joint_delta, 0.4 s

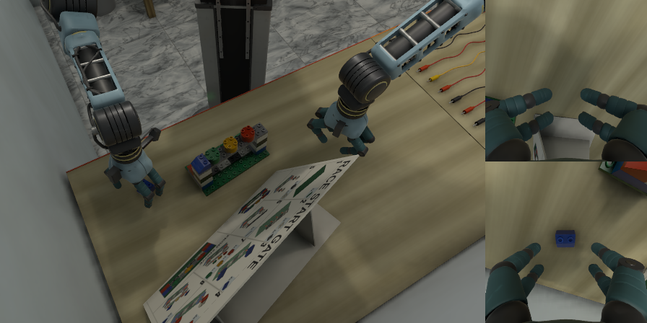R joints 17 20 -36 83 20 -83 -30, 465 -188 45, 12 -7 -99, 49 87 0, 72, tips 19 -44 131, 19 44 131, -19 44 131, -19 -44 131. L joints 57 63 -100 112 -122 61 117, 349 259 81, 0 0 -100, 53 85 0, 33, tips 19 25 109, 19 -24 109, -19 -25 109, -19 24 109. Torso joints 842. Base. Camera 795 61 792, -48 -2 -88, -4 100 0

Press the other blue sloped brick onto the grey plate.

R502486492450492541495465t500520500i500481500m500481500r500519500 L500500500500500500500499t500500500i500500500m500499500r500501500 B500500500
